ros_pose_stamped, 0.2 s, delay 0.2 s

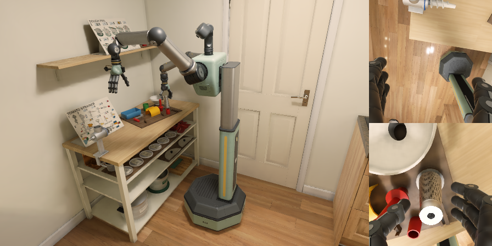R 653 -383 126, 0 -2 -100, -57 -82 1, 63, tips 0 -41 145, 23 39 146, 0 40 147, -23 40 146. L 497 460 488, 0 0 -100, 0 -100 0, 126, tips 0 76 145, 23 -74 147, 0 -74 147, -23 -74 147. Base. Camera -490 1594 886, 39 -82 -42, -91 -41 -5
right_pose: {position: {x: 0.6527, y: -0.3830, z: 0.1263}, orientation: {x: 0.955, y: -0.296, z: 0.002, w: 0.008}}
right_gripper: {position: 0.0635}
right_thumb: {thumb_x: 0.0000, thumb_y: -0.0410, thumb_z: 0.1447}
right_index: {index_x: 0.0230, index_y: 0.0395, index_z: 0.1463}
right_middle: {middle_x: 0.0000, middle_y: 0.0401, middle_z: 0.1465}
right_ring: {ring_x: -0.0230, ring_y: 0.0398, ring_z: 0.1463}
left_pose: {position: {x: 0.4971, y: 0.4596, z: 0.4882}, orientation: {x: 1.000, y: 0.000, z: -0.001, w: 0.001}}
left_gripper: {position: 0.1261}
left_thumb: {thumb_x: 0.0000, thumb_y: 0.0757, thumb_z: 0.1449}
left_index: {index_x: 0.0230, index_y: -0.0741, index_z: 0.1465}
left_middle: {middle_x: 0.0000, middle_y: -0.0741, middle_z: 0.1465}
left_ring: {ring_x: -0.0230, ring_y: -0.0741, ring_z: 0.1465}
base: {forward: 0.0000, left: 0.0000, turn_left: 0.000}

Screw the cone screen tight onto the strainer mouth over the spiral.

right_pose: {position: {x: 0.6528, y: -0.3826, z: 0.1015}, orientation: {x: 0.955, y: -0.296, z: 0.004, w: 0.007}}
right_gripper: {position: 0.0638}
right_thumb: {thumb_x: 0.0000, thumb_y: -0.0418, thumb_z: 0.1447}
right_middle: {middle_x: 0.0000, middle_y: 0.0402, middle_z: 0.1469}
right_ring: {ring_x: -0.0230, ring_y: 0.0400, ring_z: 0.1463}
left_pose: {position: {x: 0.4966, y: 0.4595, z: 0.4886}, orientation: {x: 1.000, y: 0.000, z: -0.002, w: 0.001}}
base: {forward: 0.0000, left: 0.0001, turn_left: 0.000}
